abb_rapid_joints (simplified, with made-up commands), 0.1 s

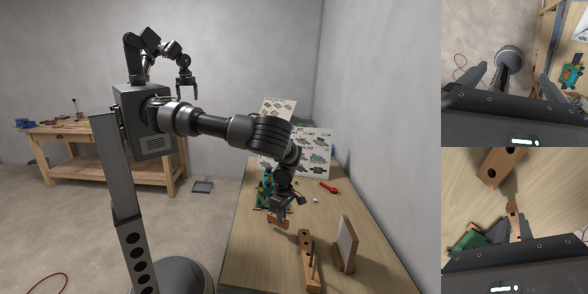R joints 87 65 -120 100 -58 -7 16, 422 -491 86, 1 0 -100, -96 -29 -1, 19. L joints 149 40 -112 133 -73 44 -145, 359 260 489, 0 0 -100, 57 -82 0, 110. Torso joints 887. Base. Camera -112 -998 691, 44 82 -37, 87 -49 -5
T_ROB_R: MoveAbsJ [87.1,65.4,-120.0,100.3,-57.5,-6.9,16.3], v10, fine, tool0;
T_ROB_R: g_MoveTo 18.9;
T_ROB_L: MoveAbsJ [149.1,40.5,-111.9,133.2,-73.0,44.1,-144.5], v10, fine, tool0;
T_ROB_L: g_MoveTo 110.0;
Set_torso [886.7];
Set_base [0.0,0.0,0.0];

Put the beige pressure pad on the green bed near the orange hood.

T_ROB_R: MoveAbsJ [90.2,60.5,-117.9,92.4,-62.5,-0.8,23.2], v400, fine, tool0;
T_ROB_R: g_MoveTo 0.0;
T_ROB_L: MoveAbsJ [148.7,40.4,-112.1,133.0,-72.9,43.6,-144.8], v20, fine, tool0;
Set_torso [888.2];
Set_base [-0.2,0.0,0.0];
